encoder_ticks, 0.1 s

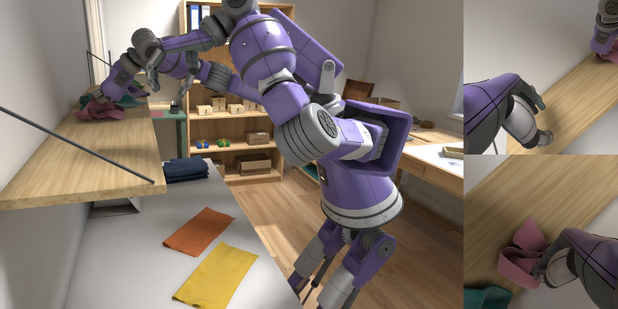R joints 133 15 -84 50 63 -83 -64, 711 -184 1281, 54 -74 -39, 39 64 -66, 0, tips 14 46 123, 21 50 126, 5 47 125, -13 47 122. L joints 124 36 -45 96 64 -103 37, 541 151 1353, 26 -4 -96, -95 16 -26, 38, tips 15 -20 124, 21 -73 125, 4 -73 125, -13 -74 122. Torso joints 455. Base. Camera 604 884 1460, -26 -91 -33, -96 27 2
3563,2219,1094,2622,2761,1104,1321,0,14,46,123,21,50,126,5,47,125,-13,47,122,3460,2456,1531,3137,2776,878,2471,38,15,-20,124,21,-73,125,4,-73,125,-13,-74,122,455,0,0,2048

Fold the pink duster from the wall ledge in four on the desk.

3563,2219,1094,2622,2761,1104,1321,0,20,76,106,19,29,115,5,38,120,-13,48,122,3460,2456,1531,3138,2776,878,2472,38,15,-20,124,21,-73,125,4,-74,125,-13,-74,122,455,0,0,2048
